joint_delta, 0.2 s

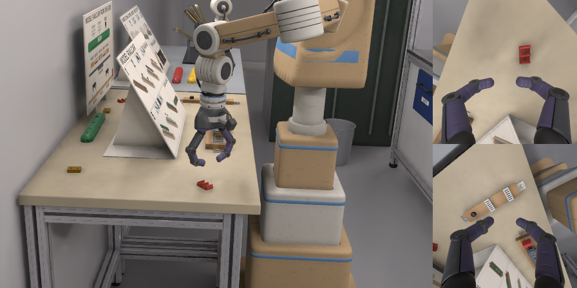R joints 110 24 -109 127 -71 8 42, 297 -179 107, -1 0 -100, -86 51 1, 40, tips 0 -28 146, 0 28 147. L joints 107 76 -122 109 -73 -1 -19, 294 474 38, -1 -1 -100, 78 63 -1, 35, tips 0 26 130, 0 -25 131. Torso joints 529. Base. Camera 256 1734 548, 2 -94 -34, -100 -4 4

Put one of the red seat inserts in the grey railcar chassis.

R500500500500500500500499t500500500 L489522501417508508429501i500500500 B500500500
